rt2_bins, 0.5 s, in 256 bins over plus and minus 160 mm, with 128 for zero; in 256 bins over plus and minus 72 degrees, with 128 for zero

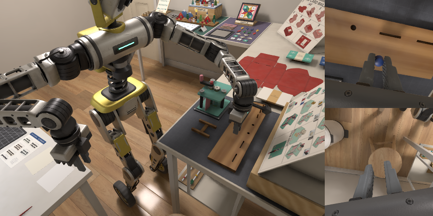R 301 -358 194, 0 0 -100, -50 87 0, 20. L 530 180 71, 0 0 -100, 12 -99 0, 15. Base. Camera 763 -420 715, -57 50 -65, 71 70 -8

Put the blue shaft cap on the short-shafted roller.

0 128 128 128 128 128 128 209 58 178 168 128 128 128 255 128 128 128
